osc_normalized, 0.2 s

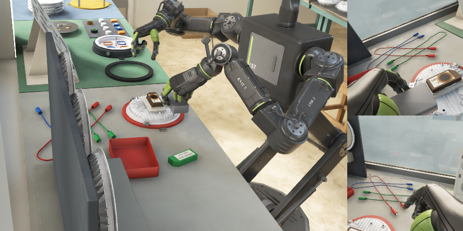R 437 -245 970, 32 50 -81, 94 -30 19, 34, tips 15 13 124, 15 80 125, 6 44 75, -10 40 66, -21 39 59. L 448 -14 906, -8 -32 -94, -96 27 -1, 44, tips 15 -18 124, 24 -77 125, 6 -77 125, -10 -43 56, -22 -42 51. Base. Camera 1220 1029 1556, -52 -71 -48, -83 55 8

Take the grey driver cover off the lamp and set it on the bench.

[-0.125, -0.099, -0.022, -0.286, 0.161, 0.003, 0.29, 0.000, 0.000, 0.000, 0.000, 0.000, 0.000, 0.000, 0.000, 0.000, 0.000, 0.000, 0.000, -0.002, 0.000, 0.007, -0.025, 0.292, -0.056, 0.000, 0.000, 0.000, 0.39, 0.000, 0.000, 0.000, 0.000, 0.000, 0.000, 0.000, 0.000, 0.000, 0.000, 0.000, 0.000, 0.000, 0.000, 0.000, 0.000, 0.000, 0.000]
